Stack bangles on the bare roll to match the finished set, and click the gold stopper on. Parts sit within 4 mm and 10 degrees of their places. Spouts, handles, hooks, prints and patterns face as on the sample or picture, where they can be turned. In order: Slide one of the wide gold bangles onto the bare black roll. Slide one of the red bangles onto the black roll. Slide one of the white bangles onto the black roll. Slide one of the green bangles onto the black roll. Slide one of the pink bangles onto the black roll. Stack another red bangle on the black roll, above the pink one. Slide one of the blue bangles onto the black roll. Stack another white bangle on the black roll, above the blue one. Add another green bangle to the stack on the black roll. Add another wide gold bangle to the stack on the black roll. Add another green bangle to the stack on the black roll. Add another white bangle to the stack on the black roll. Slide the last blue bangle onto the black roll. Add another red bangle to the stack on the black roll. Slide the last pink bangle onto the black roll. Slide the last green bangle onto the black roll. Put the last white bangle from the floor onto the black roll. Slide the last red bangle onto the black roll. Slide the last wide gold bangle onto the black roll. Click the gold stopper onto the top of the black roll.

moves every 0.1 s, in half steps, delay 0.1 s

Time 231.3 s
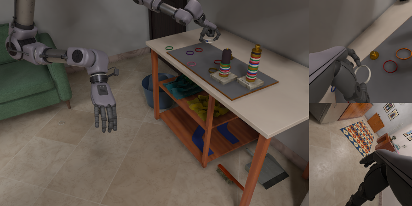C537 R448651430481597485550497413096t515488623i526605624m505606625r484606622l460602603e365598481 L571647592501600500406501467027t515483609i524424610m505457567r488459561l473461555e474587625

L518456398
L518454396500504500500
L520456398
L520456396500502500500
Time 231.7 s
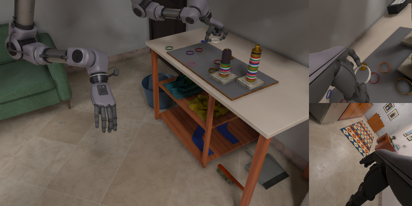C537 R448651430481597485550497413096t515488623i526605624m505606625r484606622l460602603e365598481 L574637571501600500405501469027t515483609i524424610m505457567r488459561l473461555e477598604

L520460396500502500500
L518472396500504500500
L518482398
L517494405500502500500
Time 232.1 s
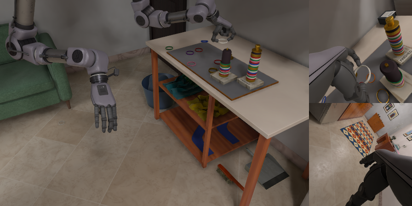C537 R448651430481597485550497413096t515488623i526605624m505606625r484606622l460602603e365598481 L578630549501600500404501471027t515483609i524424610m505457567r488459561l473461555e482603577

L515504426500502500500
L509516459
L502522488
L498518502
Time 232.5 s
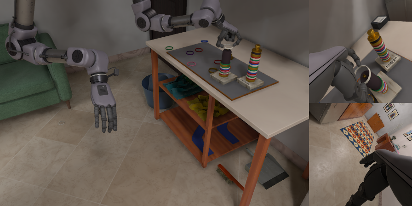C537 R448651429481597485550497413096t515488623i526605624m505606625r484606622l460602603e365598481 L581631536501600501404501472027t515483609i524424610m505457567r488459561l473461555e484602560

hold
hold
hold
L502506502492500499500
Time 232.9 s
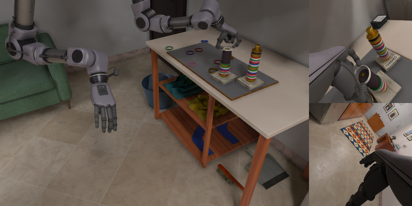C537 R448651430481597485550497413096t515488623i526605624m505606625r484606622l460602603e365598481 L581633536501600500404501472027t515483609i524424610m505457567r488459561l473461555e483602561

L502512502486500498500
L500516502476500496500
L500520502467500494500
L499520504463500493500
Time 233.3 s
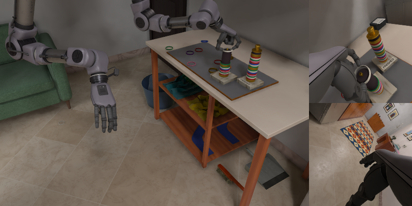C537 R448651429481597485550497413096t515488623i526605624m505606625r484606622l460602603e365598481 L581635535503599487404499472027t515483609i524424610m505457567r488459561l473461555e482603565

L499520504463500493500
L500518502463500493500
L500518502461498493500
L500518502461498493500
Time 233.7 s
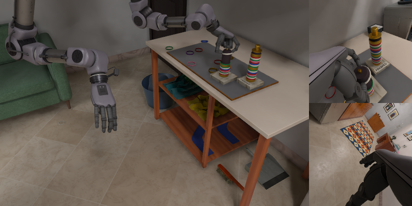C537 R448651430481597485550497413096t515488623i526605624m505606625r484606622l460602603e365598481 L581639535507592461404496472027t515483609i524424610m505457567r488459561l473461555e479604577

L500522502463498493500
L500542500463498493500
L498558498465498494500t500496499i500502500r500500499
L500546500476498496500t500496499i500502500
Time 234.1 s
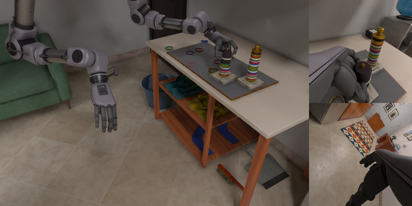C537 R448651430481597485550497413096t515488623i526605624m505606625r484606622l460602603e365598481 L581645535512577438404493473025t515482609i523427609m505457566r488459561l473461555e476603588

L500526500
Lm500499500
L500506500500500500500
hold
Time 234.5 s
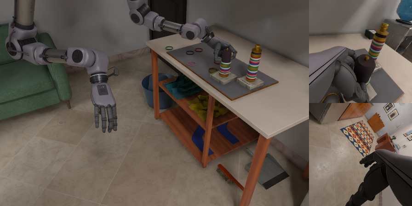C537 R448651430481597485550497413096t515488623i526605624m505606625r484606622l460602603e365598481 L581650534514572433404493472025t515482608i523428608m505456567r488459560l473461555e475603589

hold
L498506500t501497500
L498508502504500503500t500499500i500501500
L491506519t500501500i500499500
L483502542
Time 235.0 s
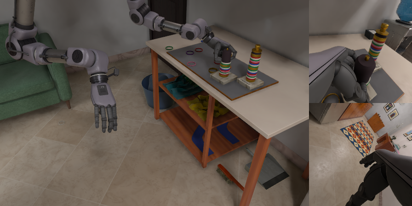C537 R448651430481597485550497413096t515488623i526605624m505606625r484606622l460602603e365598481 L581650534514573433404493473026t515483609i523428608m505456567r488459560l473461555e475603589

L477502573506496503500t500501500
L479504596510492504500t500502500i500498501
L490506604514490502500t500504502i500495503m500501503r500501503l500501502
L496512605518486503500t500503502m500501505r500501504l500501503
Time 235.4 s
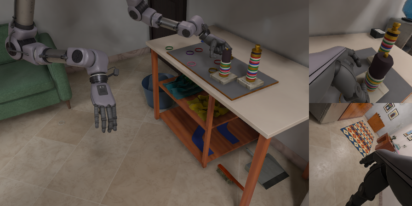C537 R448651430481597485550497413096t515488623i526605624m505606625r484606622l460602603e365598481 L578650548514575436405492469028t515484609i523427608m505456567r488459560l473461555e472600601

L497514607519484505500t500501501i500496502m500500505r500501505l500501504
L495516607519484505500m500500504
L497516607521486506500r500500502l500500502
L497516609521484508500m500500502
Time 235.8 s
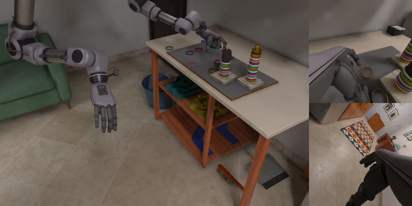C537 R448651430481597485550497413096t515488623i526605624m505606625r484606622l460602603e365598481 L577653571518583448409494459032t515486610i524422611m505456572r489460565l473463558e471594616

L499514608519484507500r500500501
L497516607519484507500
L497516607519484509500
L498516605519484509500
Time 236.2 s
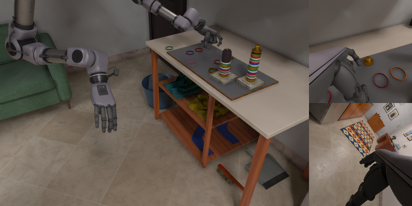C537 R448651430481597485550497413096t515488623i526605624m505606625r484606622l460602603e365598481 L577657595518591462415496448032t515486610i524422611m505456574r489460566l473462559e473586626

L497516607519484509500
L498516605516484511500
L498516605508484514500
L499516608500484514500
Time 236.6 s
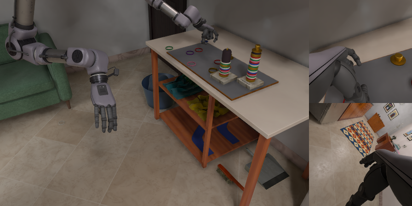C537 R448651430481597485550497413096t515488623i526605624m505606625r484606622l460602603e365598481 L576660617515596476421497438032t515486610i524422611m505456574r489460566l473462559e476580632

L499514611493484515500
L499516609491484517500
L499518608491486519500
L501520600495486519500
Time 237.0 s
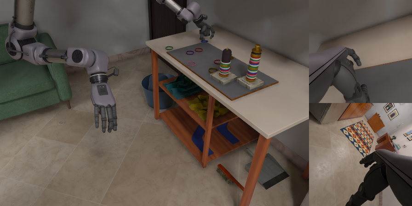C537 R448651430481597485550497413096t515488623i526605624m505606625r484606622l460602603e365598481 L575664640507596474430486430032t515486610i524422611m505456574r489460566l473462559e483573636

L500524579501488516500
L499528551506492513500
L496522524506496509500
hold
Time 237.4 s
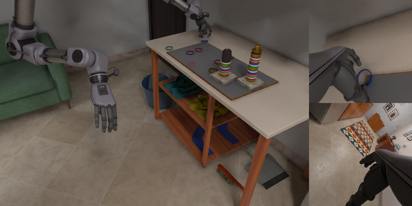C537 R448651430481597485550497413096t515488623i526605624m505606625r484606622l460602603e365598481 L575669658498596472438477425032t515486610i524422611m505456574r489460566l473462559e492575631

hold
hold
L499512494507498497500
L498524489511498494500
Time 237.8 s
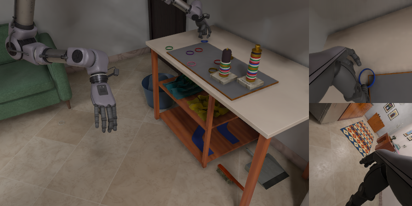C537 R448651430481597485550497413096t515488623i526605624m505606625r484606622l460602603e365598481 L575670659496596474439477424032t515486610i524422611m505456574r489460566l473462559e493576629

L498528487
L499520492
L502510498500500498500
hold
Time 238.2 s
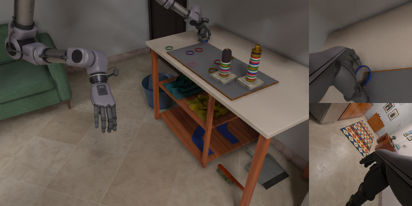C537 R448651429481597485550497413096t515488623i526605624m505606625r484606622l460602603e365598481 L574675657499598479439482423032t515486610i524422611m505456574r489460566l473462559e493581625

hold
hold
L498502500502500498500t500498499i500501499
L498504500t500495499i499505499
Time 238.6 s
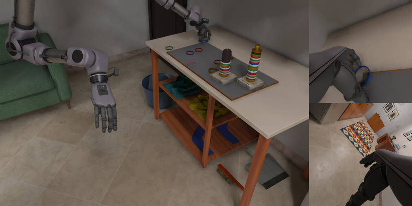C537 R448651430481597485550497413096t515488623i526605624m505606625r484606622l460602603e365598481 L575675657500598479439483423032t515486610i524422611m505456574r489460566l473462559e493581624

L498504498502500498500t500495499
L500504500t500495499
Lt500498500i500499500
Lt501497500i500500499m500500497r500500498l500500498
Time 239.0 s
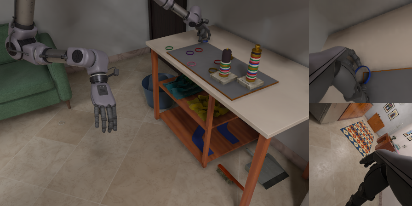C537 R448651430481597485550497413096t515488623i526605624m505606625r484606622l460602603e365598481 L575675657501598480439485422029t515485608i523425610m505456574r489460566l473462559e492581624

Lt501495500i500503499r500500497
L500500500m500500497l500500497
L501482496500500500500i500503499m500500497r500500497
L502460486498502502500m500500497l500500498
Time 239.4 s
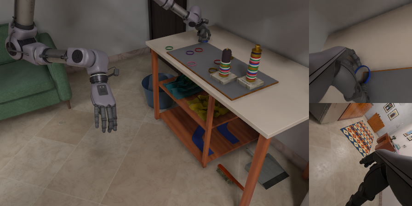C537 R448651430481597485550497413096t515488623i526605624m505606625r484606622l460602603e365598481 L574675656501598480439485422028t516484609i523425610m505456571r489460563l473462557e492581624

L504450454502508500500t500496499m500500497r500499498l500499498
L506452418510514500500r500499498
L505458391516516499500
L506458387521516498500
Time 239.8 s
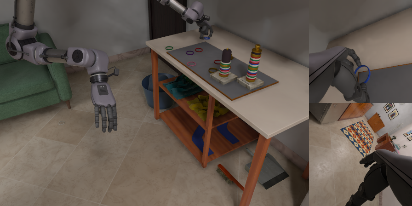C537 R448651430481597485550497413096t515488623i526605624m505606625r484606622l460602603e365598481 L575665645499599485434488426028t515483608i524424610m505456568r489459560l473461555e486576633

L507456390523516498500
L507456390521516498500
L507456390513516498500
L507456390504518501500
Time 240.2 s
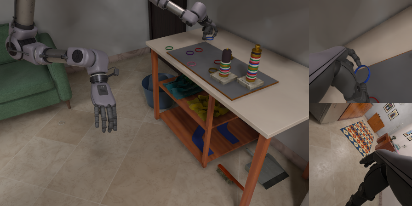C537 R448651430481597485550497413096t515488623i526605624m505606625r484606622l460602603e365598481 L576656623501600500426500433028t515483608i524424610m505456568r489459560l473461555e482581629

L509458394500516502500
L509458394500516500500
L507458394500516500500
L507458394500516500500
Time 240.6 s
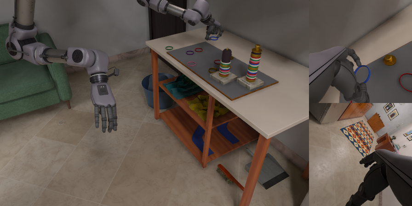C537 R448651430481597485550497413096t515488623i526605624m505606625r484606622l460602603e365598481 L578647600501600501418501442028t515483608i524424610m505456568r489459560l473461555e482589620

L506458395500516502500
L506458395500516502500
L507458394498516500500
L507460392498516500500
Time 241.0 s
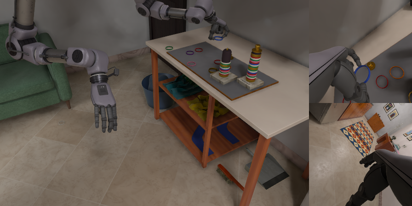C537 R448651430481597485550497413096t515488623i526605624m505606625r484606622l460602603e365598481 L579638578500600501412501452028t515483608i524424610m505456568r489459560l473461555e483597603

L507464392500516500500
L507468392500516500500
L507480390500516500500
L507492390500516500500
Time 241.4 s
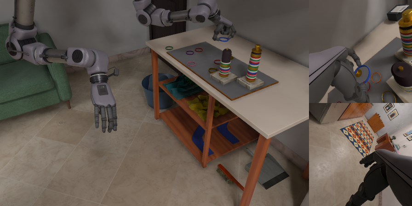C537 R448651430481597485550497413096t515488623i526605624m505606625r484606622l460602603e365598481 L580630555501600501407501463028t515483608i524424610m505456568r489459560l473461555e484602581

L505500401500514500500
L503506423500512500500
L503516460
L502524486
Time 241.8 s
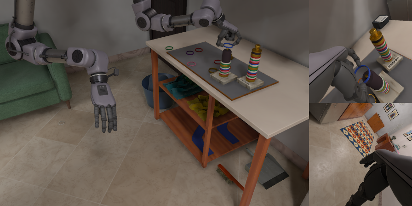C537 R448651429481597485550497413096t515488623i526605624m505606625r484606622l460602603e365598481 L581630536501600501404501472028t515483608i524424610m505456568r489459560l473461555e485602561

L500518500
L500508502498500500500
hold
hold
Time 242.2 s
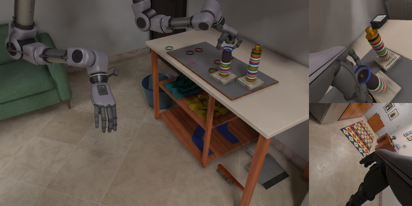C537 R448651430481597485550497413096t515488623i526605624m505606625r484606622l460602603e365598481 L581634535501600500404501472028t515483608i524424610m505456568r489459560l473461555e484602560

L498504502494500499500
L494508501486500498500
L495514503476500496500
L497518504468500496500
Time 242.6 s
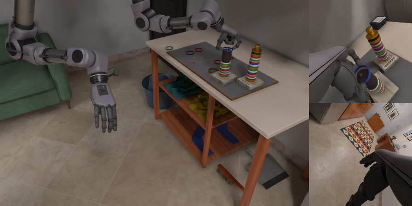C537 R448651430481597485550497413096t515488623i526605624m505606625r484606622l460602603e365598481 L581635535502600494404500472028t515483608i524424610m505456568r489459560l473461555e483603562

L499520504463500493500
L499520504461500493500
L497520504463498493500
L500518502463498493500
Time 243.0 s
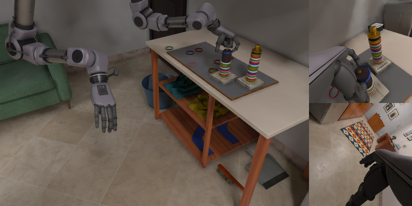C537 R448651430481597485550497413096t515488623i526605624m505606625r484606622l460602603e365598481 L581639535506594468404496472028t515483608i524424610m505456568r489459560l473461555e480604574

L500518502463498493500
L500524502461498493500
L498538500461498493500t500496500i500503500r500499500
L498550498465498494500m500500501
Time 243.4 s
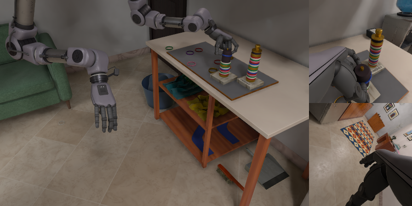C537 R448651430481597485550497413096t515488623i526605624m505606625r484606622l460602603e365598481 L581642535511582444404494472027t515483608i523425609m505456566r489459560l473461555e476604586

L500538498476498496500i500503499
L500522498
L500508498
hold
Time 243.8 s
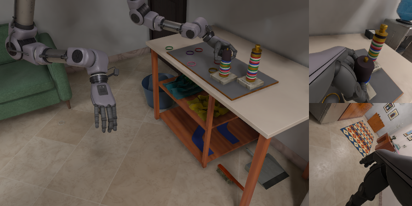C537 R448651430481597485550497413096t515488623i526605624m505606625r484606622l460602603e365598481 L581648534513573433404492472027t515482609i523425609m505456566r488458560l473461555e475603589

L498504500500500500500
hold
hold
L500500500500500500500
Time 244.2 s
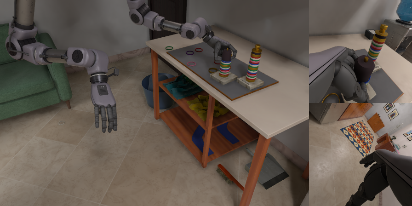C537 R448651430481597485550497413096t515488623i526605624m505606625r484606622l460602603e365598481 L581649534514573433404492472027t515482609i523425609m505456567r488458560l473461555e474603589

hold
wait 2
L498502498t501497500
L496504501502500502500t500499500i500501500
L491500519t500501500i500499500
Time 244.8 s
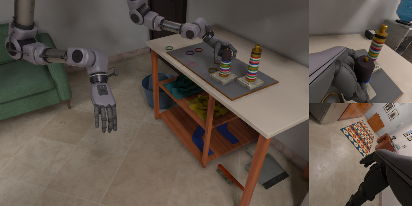C537 R448651430481597485550497413096t515488623i526605624m505606625r484606622l460602603e365598481 L581648534514573433404493472027t515482609i523425609m505456567r488458560l473461555e474603589

L484500542504500501500
L484506570514502502500t500501500i500499500
L491512584524502504500t500504502i500497503m500500502r500501502l500500502
L502522580532502506500i500498502m500500505r500501504l500501503
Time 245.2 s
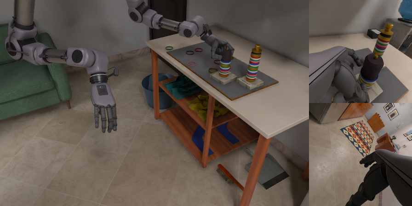C537 R448651430481597485550497413096t515488623i526605624m505606625r484606622l460602603e365598481 L578649542513576436404493472028t515483609i524424609m505456567r488458560l473461555e473602597

L508528568535502506500t500502501i500498501m500500505r500501505l500501504
L511532563537502507500m500500505
L513532563539502507500l500500502
L513532563539502507500r500500501
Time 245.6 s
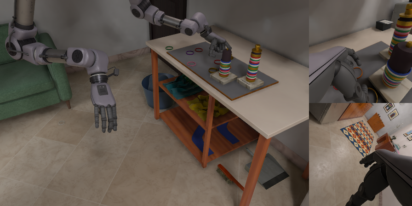C537 R448651430481597485550497413096t515488623i526605624m505606625r484606622l460602603e365598481 L579655559508589456404495472032t515486610i524421611m505456572r489460565l473462558e476599603

L511534563539500507500
L510536559539500507500
L509536550535500506500
L508534538532500506500
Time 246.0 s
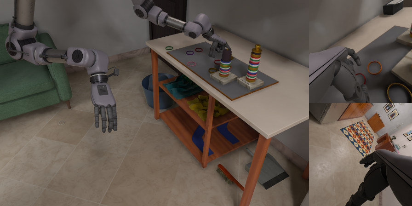C537 R448651430481597485550497413096t515488623i526605624m505606625r484606622l460602603e365598481 L582663573503598483404498472032t515486610i524421611m505456574r489460566l473462559e480599600

L506530523524500504500
L502518511514500502500
hold
hold
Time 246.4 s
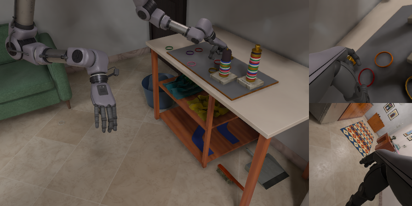C537 R448651430481597485550497413096t515488623i526605624m505606625r484606622l460602603e365598481 L583669579500600500404500472032t515486610i524421611m505456574r489460566l473462559e483600595

hold
L500512498
L500524498
L500526498
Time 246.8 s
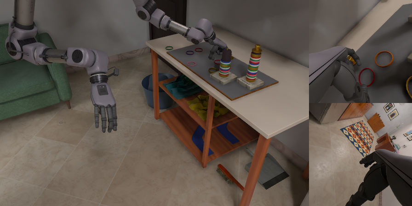C537 R448651430481597485550497413096t515488623i526605624m505606625r484606622l460602603e365598481 L583670580500600501404500472032t515486610i524421611m505456574r489460566l473462559e483600595

L500520498
L500512500
L500504500
hold
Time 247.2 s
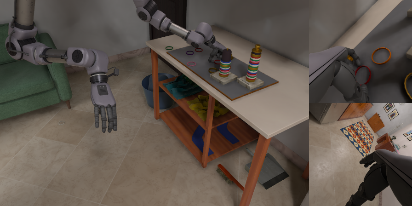C537 R448651430481597485550497413096t515488623i526605624m505606625r484606622l460602603e365598481 L583674579500600500404500472032t515486610i524421611m505456574r489460566l473462559e484601592

Lt501500500
Lt501498499i500502499
L500504500t501495499i500505499
L500506500
Lt500496499i500504499
L498506502500500500500t500499500i500501500
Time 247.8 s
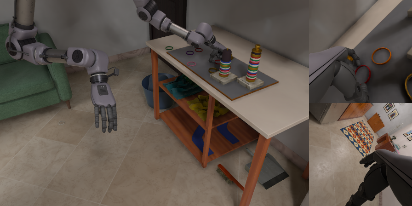C537 R448651430481597485550497413096t515488623i526605624m505606625r484606622l460602603e365598481 L584674579500600500404500472028t516484609i524424610m505456574r489460566l473462559e484601592

Lt500498500i500502500m500500497r500500497l500500498
L496506501500500500500t500496499i500504499
Lm500500497r500500497l500500497
L496500499m500500497r500500497
L496480499
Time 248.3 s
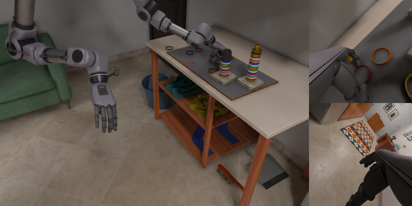C537 R448651430481597485550497413096t515488623i526605624m505606625r484606622l460602603e365598481 L584674579501600500404501472028t515483608i524424609m505456571r489459562l473462557e484601592

L498452500m500500497r500499498l500499498
L501422496
L502400490
L500396476
